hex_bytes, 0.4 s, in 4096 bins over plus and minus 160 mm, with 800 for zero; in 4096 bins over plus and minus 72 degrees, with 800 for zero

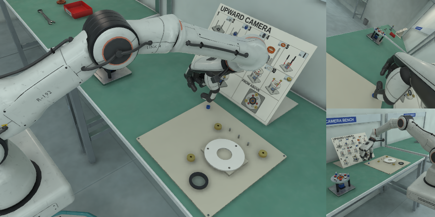R 131 673 804, -6 100 7, -62 -9 78, 11, tips 24 44 155, 25 90 157, 9 62 105, -14 57 94, -30 56 84. Camera 720, 0 68 73, 100 0 0

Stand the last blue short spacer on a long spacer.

7366589387FC8067B0EB5800800800800800800800800800800800800800800800
